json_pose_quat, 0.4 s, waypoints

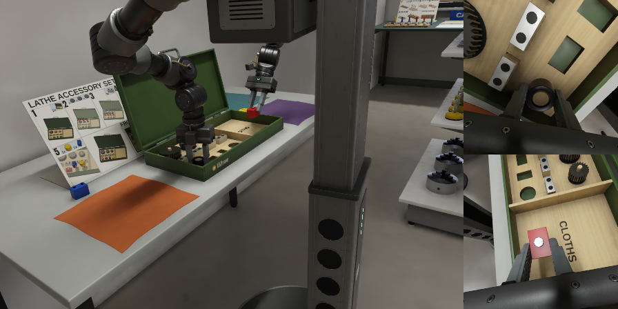R 282 -378 106, 9 56 -82, 99 -17 0, 30. L 325 -20 37, 0 0 -100, -98 -18 0, 41. Base. Camera -264 860 530, 43 -80 -41, -89 -44 -7
{"right": {"position": [0.282, -0.378, 0.106], "rotation": [0.193, -0.728, -0.617, -0.228], "gripper": 0.030}, "left": {"position": [0.325, -0.020, 0.037], "rotation": [0.002, -0.769, 0.639, 0.001], "gripper": 0.041}, "base": [0.000, 0.000, 0.000]}

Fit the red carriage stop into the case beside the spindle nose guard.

{"right": {"gripper": 0.023}, "left": {"position": [0.325, -0.020, 0.035], "gripper": 0.051}}
